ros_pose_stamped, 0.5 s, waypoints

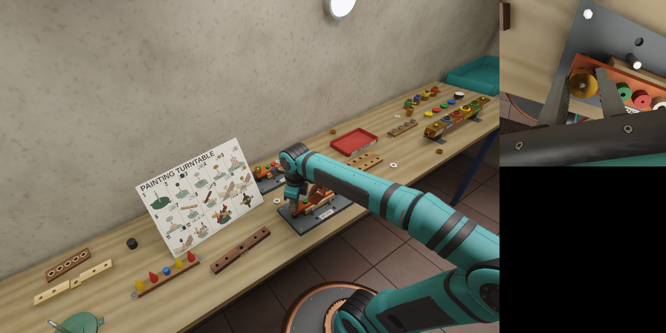R 248 300 91, 0 0 -100, 100 -5 0, 31. Base. Camera -401 145 840, 69 34 -64, 36 -93 -11
pose: {position: {x: 0.2483, y: 0.2998, z: 0.0908}, orientation: {x: -0.724, y: -0.690, z: -0.002, w: 0.001}}
gripper: {position: 0.0315}
base: {forward: 0.0000, left: 0.0000, turn_left: 0.000}

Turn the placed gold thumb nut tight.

pose: {position: {x: 0.2482, y: 0.2998, z: 0.0909}, orientation: {x: -0.731, y: -0.682, z: -0.001, w: 0.001}}
gripper: {position: 0.0529}
